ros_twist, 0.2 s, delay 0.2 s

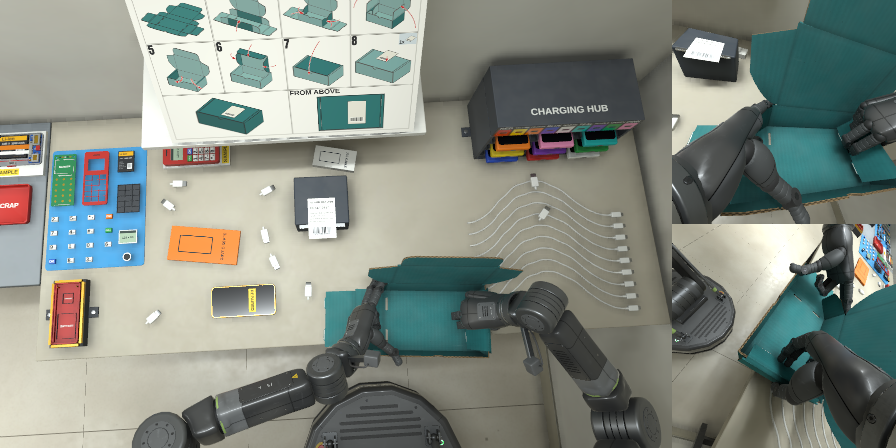R 440 -186 864, -2 -26 -97, 6 96 -26, 32, tips 15 25 125, 24 72 125, 7 72 125, -10 41 65, -21 39 58. L 448 -6 868, -3 -77 -64, -99 -8 14, 96, tips 15 37 105, 24 -142 99, 4 -151 105, -9 -33 67, -19 -31 67. Base. Camera 421 124 1984, 22 -1 -98, -6 -100 0

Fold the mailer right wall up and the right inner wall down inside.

right_twist: {linear: {x: 0.000, y: 0.000, z: 0.000}, angular: {x: 0.00, y: 0.00, z: 0.00}}
right_gripper: {position: 0.029}
right_thumb: {thumb_x: 0.000, thumb_y: 0.000, thumb_z: 0.000}
right_index: {index_x: 0.000, index_y: 0.000, index_z: 0.000}
right_middle: {middle_x: 0.000, middle_y: 0.000, middle_z: 0.000}
right_ring: {ring_x: 0.000, ring_y: 0.000, ring_z: 0.000}
right_little: {little_x: 0.000, little_y: 0.000, little_z: 0.000}
left_twist: {linear: {x: 0.000, y: 0.000, z: 0.000}, angular: {x: 0.00, y: 0.00, z: 0.00}}
left_gripper: {position: 0.096}
left_thumb: {thumb_x: 0.000, thumb_y: 0.000, thumb_z: 0.000}
left_index: {index_x: 0.017, index_y: -0.012, index_z: -0.013}
left_middle: {middle_x: -0.009, middle_y: -0.011, middle_z: -0.018}
left_ring: {ring_x: 0.000, ring_y: 0.000, ring_z: 0.000}
left_little: {little_x: -0.001, little_y: -0.003, little_z: -0.008}
cmd_vel: {linear: {x: 0.000, y: 0.000}, angular: {z: 0.00}}
